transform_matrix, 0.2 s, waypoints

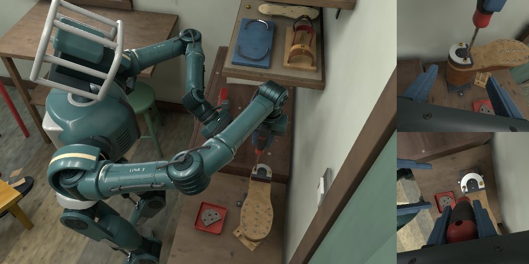R 549 -55 363, 0 6 -100, 97 -22 -1, 32. L 481 -3 281, 69 -45 -57, -54 -84 0, 76. Base. Camera 367 -731 1186, -1 65 -76, 100 2 0
right matrix: 0.225 0.974 0.000 0.549 0.973 -0.224 0.056 -0.055 0.054 -0.012 -0.998 0.363; gripper: 0.032
left matrix: 0.481 -0.544 0.687 0.481 -0.313 -0.839 -0.445 -0.003 0.819 -0.001 -0.574 0.281; gripper: 0.076
base: 0.000 0.000 0.000

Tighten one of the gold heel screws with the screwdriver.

right matrix: 0.687 0.726 0.026 0.550 0.725 -0.688 0.040 -0.054 0.047 -0.008 -0.999 0.362; gripper: 0.000
left matrix: 0.482 -0.544 0.687 0.481 -0.313 -0.839 -0.445 -0.003 0.819 -0.001 -0.574 0.281
